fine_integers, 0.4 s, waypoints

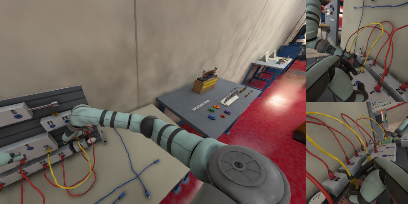R 595 43 162, 45 -14 -88, -2 99 -17, 10, tips 17 23 91, 15 52 92, 6 38 53. L 549 231 229, 57 13 -81, 1 99 17, 13, tips 15 -22 91, 14 -57 92, 6 -37 62. Base. Head -38 31. Camera 107 -53 637, 64 -52 -57, -61 -79 5
59532,4324,16169,-832,26632,-2160,950,1689,2293,9103,1517,5216,9213,570,3790,5343,54879,23071,22907,814,25255,2105,1253,1451,-2184,9073,1432,-5733,9178,560,-3661,6181,0,0,0,-6564,5413

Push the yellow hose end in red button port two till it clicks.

58084,3968,15974,259,25407,343,1189,1490,2275,9096,1438,5647,9204,571,3695,6161,54862,22975,22932,820,25255,2111,1234,1458,-2176,9069,1435,-5679,9171,558,-3710,6108,-15,13,2,-6564,5413
